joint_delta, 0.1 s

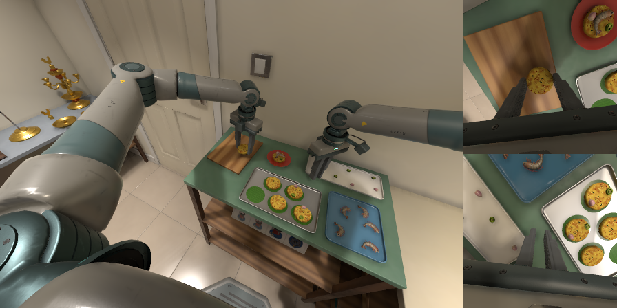R joints 97 23 -108 92 -82 78 22, 623 -107 58, -6 -5 -100, -70 72 1, 18. L joints 94 35 -103 93 92 -79 40, 654 205 58, 1 1 -100, -30 -96 -1, 56. Torso joints 700. Base. Camera 131 34 577, 64 29 -71, 41 -91 0

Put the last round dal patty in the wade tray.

R494525506460481510226500 L506491498642483500876499 T499 B500500500
